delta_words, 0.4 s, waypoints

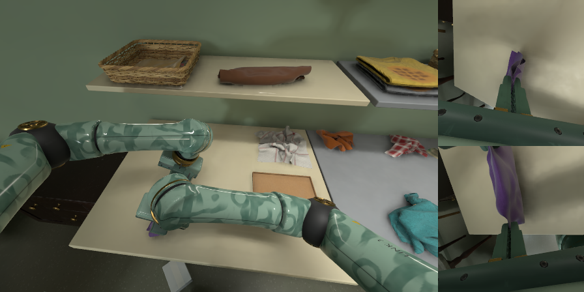R -158 461 181, -40 89 21, 90 43 -9, 3. L -146 464 309, -42 91 5, 90 42 -10, 3. Base. Head 6 46. Camera 1406, 0 72 70, 100 0 0

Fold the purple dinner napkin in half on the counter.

R right 24 down 21 near 2 tipleft 2 open 2 L right 26 down 20 near 3 tipleft 2 open 2 B500500500
